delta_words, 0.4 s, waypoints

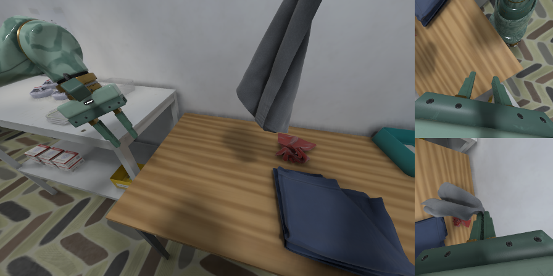R 180 -81 316, 1 66 75, 7 -75 66, 3. L -214 230 275, 33 94 -8, -86 27 -43, 37. Base. Head 0 40. Camera 1262, 0 64 77, 100 0 0

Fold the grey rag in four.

R right 15 near 4 tipaway 1 cw 1 tipleft 4 open 1 L right 0 tipaway 0 B500500500 E499500
